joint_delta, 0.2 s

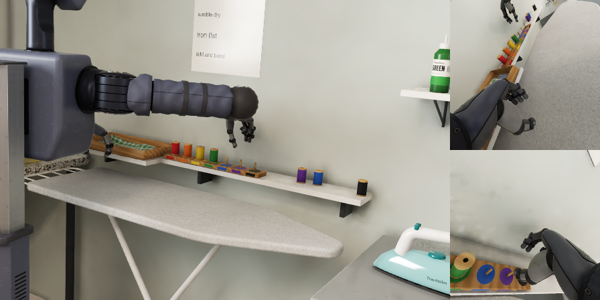R joints 86 59 -90 101 -144 74 -100, 639 -372 1080, 23 -14 -96, 84 -47 27, 44, tips 15 17 125, 24 76 125, 7 76 126, -10 40 66, -21 39 60. L joints 53 52 -61 109 77 -54 -12, 508 134 982, 5 -7 -100, -49 87 -9, 45, tips 15 -17 124, 21 -77 125, 4 -76 126, -13 -78 122, -28 -79 109. Torso joints 766. Base. Camera -1102 -988 1403, 92 35 -19, 37 -93 7

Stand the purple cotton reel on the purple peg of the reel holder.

R496541505488509463475499t501500500i500499500m500500500r500500500l501501500 L500500500500499500500501t500500500i500500500m500500500r500500500l500500500 B500500500
